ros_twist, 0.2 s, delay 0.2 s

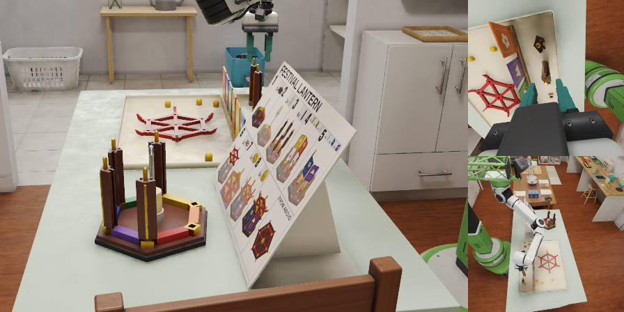R 444 -499 172, 0 1 -100, -100 2 0, 39. Base. Camera 768 1096 557, -15 -91 -39, -99 15 2

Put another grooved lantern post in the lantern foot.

twist: {linear: {x: -0.004, y: -0.003, z: -0.061}, angular: {x: -0.05, y: 0.01, z: -0.03}}
gripper: {position: 0.039}
cmd_vel: {linear: {x: 0.000, y: 0.000}, angular: {z: 0.00}}
